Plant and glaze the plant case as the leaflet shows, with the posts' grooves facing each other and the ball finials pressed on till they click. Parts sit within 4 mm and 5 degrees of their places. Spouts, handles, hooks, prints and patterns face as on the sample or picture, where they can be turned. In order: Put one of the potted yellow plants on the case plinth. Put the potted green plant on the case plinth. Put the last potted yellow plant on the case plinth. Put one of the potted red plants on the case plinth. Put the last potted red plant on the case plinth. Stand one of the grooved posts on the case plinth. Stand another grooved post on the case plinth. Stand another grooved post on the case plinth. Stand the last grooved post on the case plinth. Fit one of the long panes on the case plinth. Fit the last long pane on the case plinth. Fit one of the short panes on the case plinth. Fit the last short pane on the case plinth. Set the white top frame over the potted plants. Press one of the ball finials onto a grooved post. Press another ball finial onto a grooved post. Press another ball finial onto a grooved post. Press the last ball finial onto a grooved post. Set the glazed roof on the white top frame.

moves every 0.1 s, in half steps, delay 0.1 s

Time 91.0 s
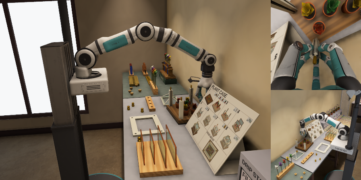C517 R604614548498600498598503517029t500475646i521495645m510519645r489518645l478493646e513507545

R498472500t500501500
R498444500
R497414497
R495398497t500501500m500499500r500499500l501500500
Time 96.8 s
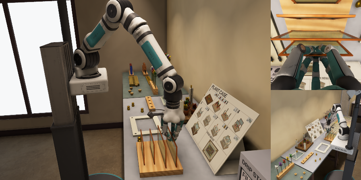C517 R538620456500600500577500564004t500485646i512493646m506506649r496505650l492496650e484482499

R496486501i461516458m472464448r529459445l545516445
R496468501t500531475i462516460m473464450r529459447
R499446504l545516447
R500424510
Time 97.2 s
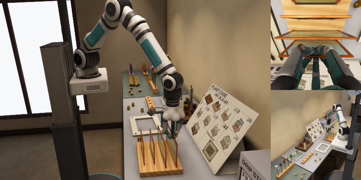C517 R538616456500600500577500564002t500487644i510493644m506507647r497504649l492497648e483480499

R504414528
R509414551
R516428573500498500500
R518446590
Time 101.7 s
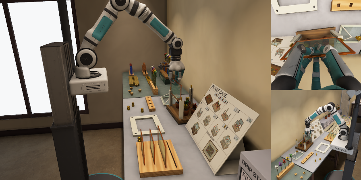C517 R563592568504600501579496561001t500487644i510492644m507506648r499503648l492498648e481466551

R499580498
R499578498
R499564498
R499544498
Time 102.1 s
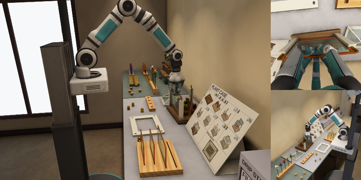C517 R564610568504600501579497561001t500487644i510492644m507506648r499503648l492498648e490474553

R499522498
R497506497
hold
R499498498
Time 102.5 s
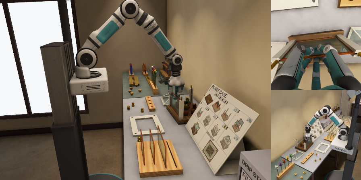C517 R563615568504600501579496561001t500487644i510492644m508506648r499503648l492498648e493477554

hold
Rt500516489i478510483m482478479r517476478l528509478
Rt500500501i499500500m500499500r500499500l501500500
Rt500499500i501500500m500501500r499501498l499500499
hold
Rt500500498i500500499m499499498r500499496l501500498
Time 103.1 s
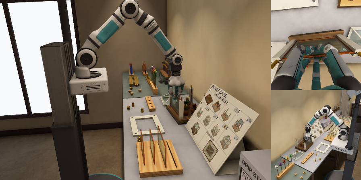C517 R564614568504600501579496561008t500484646i512491645m509509649r497507649l489498649e493477554

Rt500500499m500499499l501500499
Rt500496500i504499500m502502499r498502498l498498499
Rt500495501i508501501m503505499r495505499l495497499
Ri509501501m503507498r493508499l493496498
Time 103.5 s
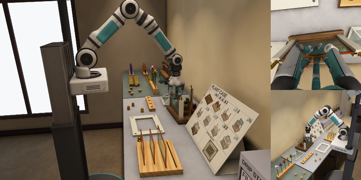C517 R564615568504600501579496561012t500482645i514490645m510510648r496508647l487497648e493477554

Rt500498501i507502501m501505499r493507500l493497498
Ri502502501l495497499
Rt500501501i499502501l496497500
R499484498l499499501
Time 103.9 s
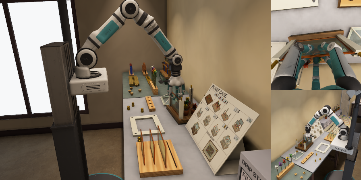C517 R563615568504600501579496561024t500479646i521493646m512515647r489515646l480494646e493477554

R499460498l501500500
R496430493l502500500
R492410482
R486406462l501500500
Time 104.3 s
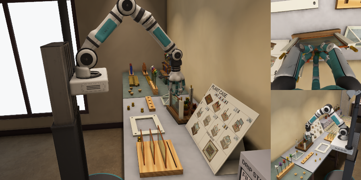C517 R563604568504600501579496561023t500480647i519494647m512516647r489516646l481494646e489473553

R479418438
R474442418
R469470404500500502500
R466494400
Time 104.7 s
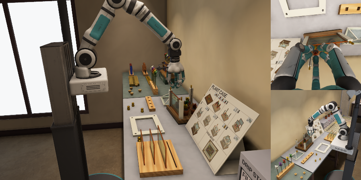C517 R559589554504600501579496561023t500480647i519494647m512516647r489516646l481494647e478464546

R466508398498498501500
R466516398
R466518398
R466518398500500502500
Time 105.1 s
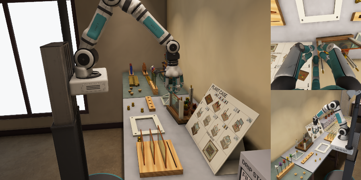C517 R552592532503600501579497561023t500480647i519494647m512516647r489516646l481494647e474461538

R466518398500498502500
R466518400
R466518400
R466518400
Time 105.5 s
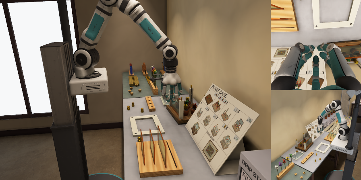C517 R545596510502600501578497562023t500480647i519494647m512516647r489516646l481494647e473462530

R466522400498500501500
R466526400
R467526402500498502500
R465526402
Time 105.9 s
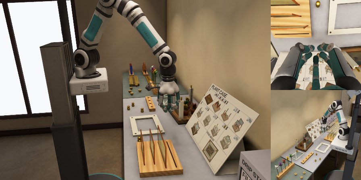C517 R538601488502600501578498562023t500480647i519494647m512516647r489516646l481494647e474464520

R465526402
R465526402498500501500
R467526404
R470524417
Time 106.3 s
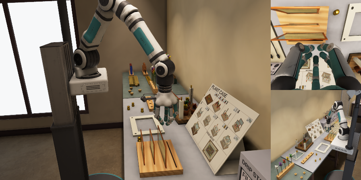C517 R531607467500600501578499563023t500480647i519494647m512516647r489516646l481494647e475469509

R478518437
R486508462498498500500
R491502484
hold
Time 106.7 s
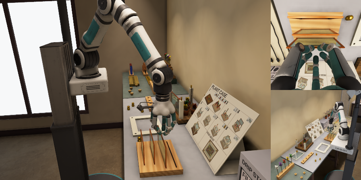C517 R527611455501600501577499564023t500480647i519494647m512516647r489516646l481494647e475473501

hold
hold
R499510504
R499530506500502502500
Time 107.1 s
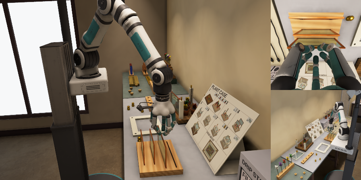C517 R527611455501600500577499564023t500480647i519494647m512516647r489516646l481494647e475473501

R499542504
R500540502
R498526501t500504500i496501500m498497500r501498500l503501500
R498510501t500505500i495502500m497496500r502497500l504502500
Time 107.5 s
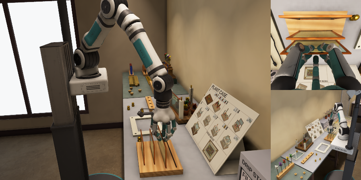C517 R527619455499600500578500563023t500480647i519494647m512516647r489516646l481494647e479477498

Rt500505500i495502500m497496500l505502500
Rt500505500i495502500m496496500r503497500l505502500
Rt500500499i499500500m496495500r503496501l505501500
Rt500499499m496494499r503496500l506501499
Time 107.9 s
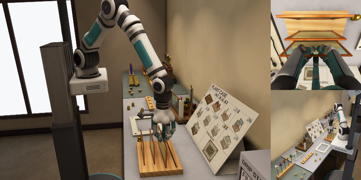C517 R527620455500600500578500563014t500485647i515495648m508513648r491513646l485496647e479478498

Ri500500499m497493499r503496500l507501499
R498498501m496492501r504495499l507501499
Rm495493501l507502500
Rr505494501l508502501
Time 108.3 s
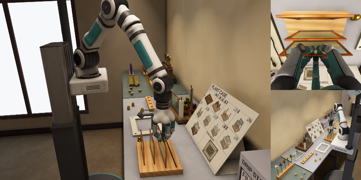C517 R527620455500600500578500563010t500483647i516494647m506508650r493510648l489497648e479478498

Ri497502499m495494497r505493501l508503500
Rt500515492i479508487m484477481r514481483l523507482
Rt500527481i464513469m474464460r524467460l538513460
Rt500535472i457516454m469459443r528462442l543515443
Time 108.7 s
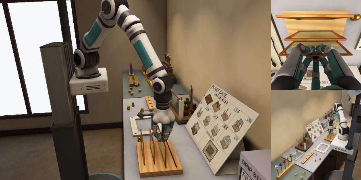C517 R527620455500600500578500563005t500484646i513493647m504505650r494508650l493497649e479478498

R498486501i459516457m471461446r527463447l542515448
R498466501t500532474m470459447r528464449
R499442504l542514451
R502422511498498500500
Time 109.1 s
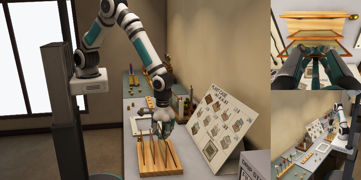C517 R527616455500600500578500563002t500486645i510493644m502504649r494507648l494498647e478477499

R514414528
R530414548
R540426567
R547444581502498500500
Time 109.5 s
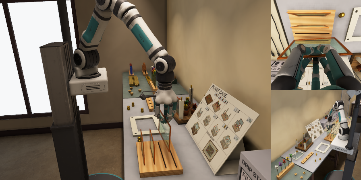C517 R531599463500600499577500564002t500486645i510492645m503503649r494507647l494498647e472468507

R552456588
R555460589500498500500
R555460589500498500500
R553460588
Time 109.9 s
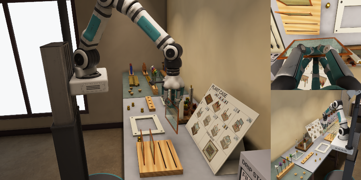C517 R543590481500600499576501565002t500486645i510492645m503503649r494507647l494498647e472464518

R552460588502498500500
R552458588
R553460588500498498500
R553460588500498498500
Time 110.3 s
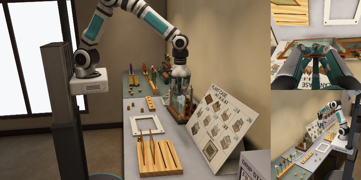C517 R555581501499600500575501566002t500486645i510492645m503503649r494507647l494498647e474463526

R553462588
R553464588502498500500
R553466588
R555468589500498500500
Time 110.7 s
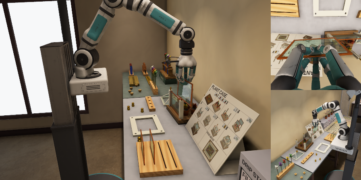C517 R567574520499600500575501567002t500486645i510492645m503503649r495507647l494498647e477464533

R555472589
R555476591500498498500
R555478591
R555478591502498500500
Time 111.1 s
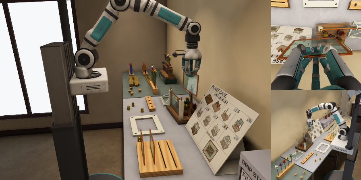C517 R580569540500600499574501568002t500486645i510492645m503503649r495507647l494498647e484468540

R555484591502498500500
R555496589500498498500
R554514586500498498500
R550534584
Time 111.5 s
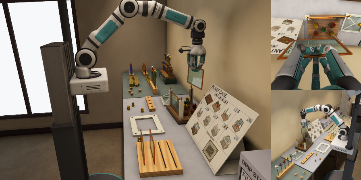C517 R592567560500600499573501569002t500486645i510492645m503503649r495507647l494498647e493476547

R543542570502498500500
R531534550
R518518529500498498500
R506504512
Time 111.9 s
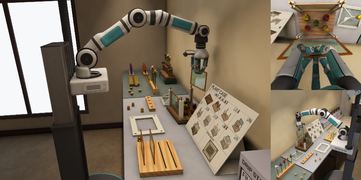C517 R600575573499600500572501569002t500486645i510492645m503503649r495507647l494498647e503489554

R498498500
hold
hold
R497498497502502499500
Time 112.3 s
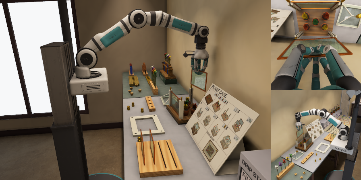C517 R601576574500600499572501570002t500486645i510492645m503503649r495507647l494498647e504490555

R497502497503504495500
R495504497506506493500
R493506496506508493500
R495514497505506495500
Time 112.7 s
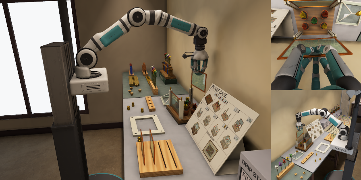C517 R601577574503600502574496567002t500486645i510492645m503503649r495507647l494498647e502488554

R497526497503504497500
R499532498
R498526500
R496518499
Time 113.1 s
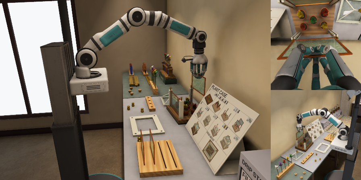C517 R601583574505600504576493565002t500486645i510492645m503503649r495507647l494498647e502487554

R497512497
R499508498
R499502498
hold
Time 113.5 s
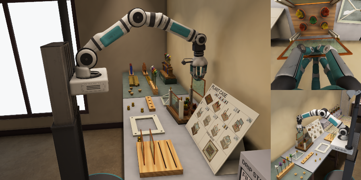C517 R601586574505600504576493565002t500486645i510492645m503503649r495507647l494498647e503488554

hold
R497510497
R499538498
R499564498
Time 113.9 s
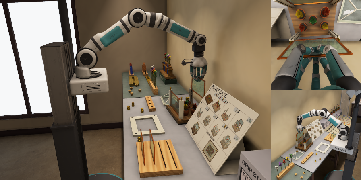C517 R601588574505600504576493565002t500486645i510492645m503503649r495507647l494498647e503489554

R499578498
R497580497
R497578497
R497564497
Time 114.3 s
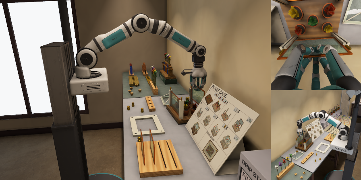C517 R601606574505600504576494565002t500486645i510492645m503503649r495507647l494498647e507496555

R497544497
R499522498
R498506500
hold
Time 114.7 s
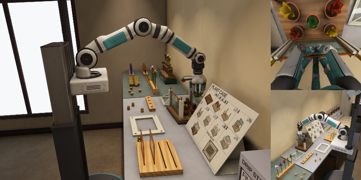C517 R601615574505600504576493565002t500486645i510492645m503503649r495507647l494498647e510501555

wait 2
R499498498t500517489i477510483m482475478r517477479l526509479
Rt500499500i499500500m500499500r500499500l501500500
Ri501500500m500501499r500500499l499500500
R497500497m501501497r500499499
Rt500501499i500501499r501498498l500500499
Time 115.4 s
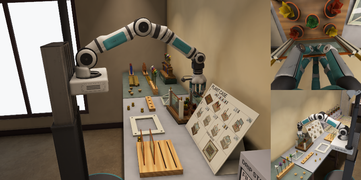C517 R601614575505600504576493565008t500483646i512490646m504505650r492510649l491497648e510501556

Rt500500499m501501497r501498498l500499499
Rt500496499i504499499m504504498r499501498l496498499
Rt500493500i508501500m506508498r497504498l491496498
Rt500492501i509502501m509512498r496505498l487495498
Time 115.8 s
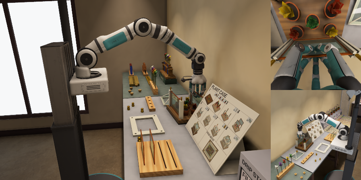C517 R600615574505600504576493565013t500481645i513490645m506508646r491512648l490497647e510501556

Rt500496502m508510500r497504499l488495499
R499482498t500500501i502502501m504505501l494498501
R499456498t500502501i499501501m500501502l500500502
R494428492t500503500
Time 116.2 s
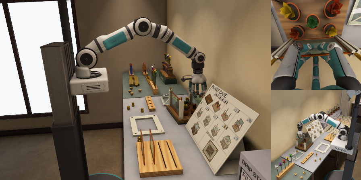C517 R601613574505600504576493565028t500476646i521493646m513518645r488516646l478493646e510501555

R488406483t500503500m499499501
R476404464t500503500i499501500
R460418442
R448444424
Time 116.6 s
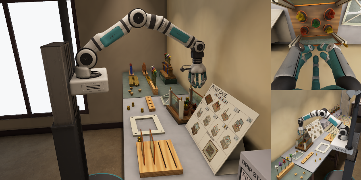C517 R597594569506600504576493565025t500480647i519494647m512517647r488516646l480493647e503489553

R439472416500500502500
R436494411
R437508409
R435514409499502504500
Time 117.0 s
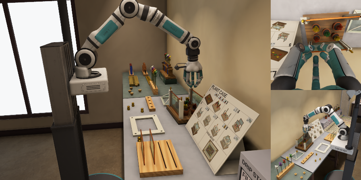C517 R584589551505600504576493565024t500480647i519494646m512517647r488516646l480493647e494476545

R435516409
R437516409
R436518411498500501500
R434518411
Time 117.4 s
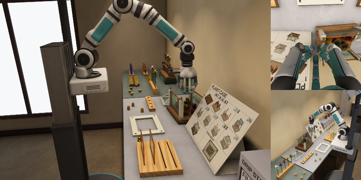C517 R572593535504600504576494565024t500480647i519494646m512517647r488516646l480493647e487470537

R436518411
R436518411498500501500
R436518411
R434518411498502501500
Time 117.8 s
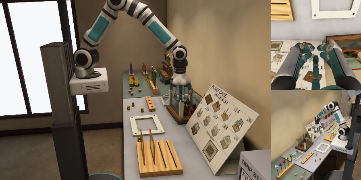C517 R557598513503600503576496565024t500480647i519494646m512517647r488516646l480493647e482467530

R434518411
R436518411500500502500
R436518411500500502500
R436518411497502503500
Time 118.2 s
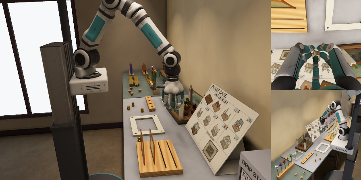C517 R544602494502600503577496564024t500480647i519494646m512517647r488516646l480493647e478466522

R436516413
R436518413
R436518411
R434518413498500501500
